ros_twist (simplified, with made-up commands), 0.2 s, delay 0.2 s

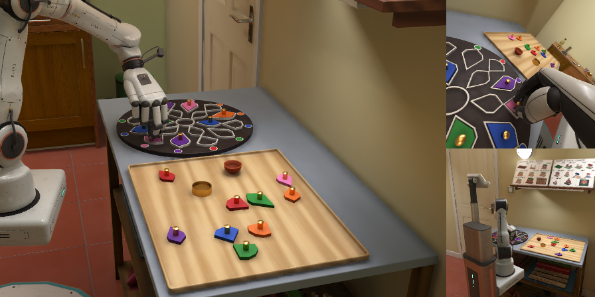R 443 270 46, 0 1 -100, 48 -88 -1, 4, tips 21 53 176, 34 80 178, 9 78 178, -15 61 80, -31 59 73. Base. Camera 508 -1400 789, 8 90 -43, 100 -8 2

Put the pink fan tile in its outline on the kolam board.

twist: {linear: {x: 0.000, y: 0.000, z: 0.000}, angular: {x: 0.00, y: 0.00, z: 0.00}}
gripper: {position: 0.005}
thumb: {thumb_x: 0.003, thumb_y: -0.029, thumb_z: 0.009}
index: {index_x: 0.002, index_y: 0.015, index_z: 0.002}
middle: {middle_x: 0.000, middle_y: 0.017, middle_z: 0.006}
ring: {ring_x: 0.000, ring_y: -0.005, ring_z: 0.001}
little: {little_x: 0.000, little_y: 0.000, little_z: 0.000}
cmd_vel: {linear: {x: 0.000, y: 0.000}, angular: {z: 0.00}}
